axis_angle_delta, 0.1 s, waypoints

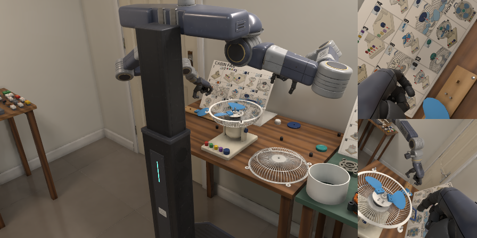R 362 -219 314, 1 29 -96, 3 96 29, 51, tips 15 2 124, 15 92 126, 6 43 74, -10 40 66, -22 39 60. L 401 261 133, 6 20 -98, -96 29 0, 27, tips 16 -17 107, 16 -76 107, 7 -43 74, -10 -40 66, -22 -40 59. Base. Camera -843 -822 811, 63 64 -44, 69 -72 -6

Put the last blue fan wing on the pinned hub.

right position: 0.0 0.0 0.0; rotation: -0.19 0.64 -0.75 0.4; gripper: 5.2; thumb: 0.0 -0.1 0.1; index: 0.0 0.0 0.0; middle: 0.0 0.0 0.0; ring: 0.0 0.0 0.0; little: 0.1 0.0 -0.1
left position: 0.9 2.5 -1.0; rotation: 0.34 -0.10 0.93 4.5; thumb: 0.0 0.0 0.0; index: 0.0 0.1 0.0; middle: 0.0 0.0 0.0; ring: 0.0 0.0 0.0; little: 0.0 0.0 0.0
base: 0.1 0.0 0.0
